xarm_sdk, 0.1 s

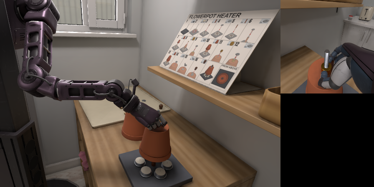R -116 -644 992, 44 -42 -79, -64 -76 5, 13, tips 14 21 91, 15 56 92, 5 38 53, -8 36 47, -18 35 43. Base. Camera -659 -603 1319, 93 5 -37, 7 -100 5
arm.set_servo_cartesian([-115.6, -643.5, 992.3, 176.6, -37.5, -38.0])
arm.set_gripper_position(142)
arm.move_thumb(14.2, 20.5, 90.9)
arm.move_index(14.7, 55.7, 91.9)
arm.move_middle(5.2, 37.6, 53.1)
arm.move_ring(-8.1, 35.8, 46.9)
arm.move_little(-18.3, 34.9, 42.7)
base.move(0.0, 0.0, 0.0)

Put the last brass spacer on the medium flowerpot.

arm.set_servo_cartesian([-122.6, -636.3, 1002.4, 176.6, -37.3, -38.0])
arm.set_gripper_position(234)
arm.move_thumb(13.6, 15.0, 91.1)
arm.move_index(13.8, 62.6, 91.5)
arm.move_middle(5.2, 37.6, 58.1)
arm.move_ring(-8.1, 32.7, 49.9)
arm.move_little(-17.3, 32.9, 44.6)
